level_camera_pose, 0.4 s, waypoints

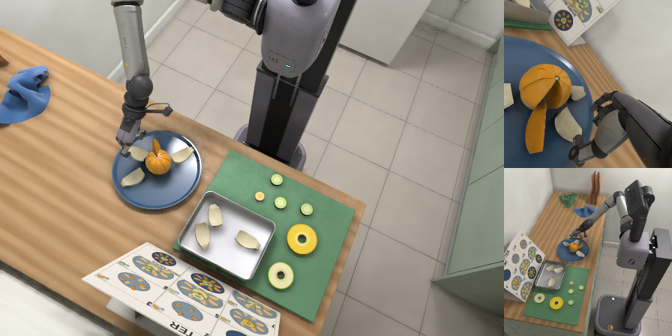R -261 956 502, 0 100 0, -46 0 -89, 31, tips 12 9 91, 13 70 92, 5 36 62, -8 34 55. Base. Camera 1016, 9 90 42, 100 -10 0
R435739375500600500454500411031t500500500i500500500m500500500r500500500 B500500500

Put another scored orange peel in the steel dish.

R434752376500600500454500411031i500501500
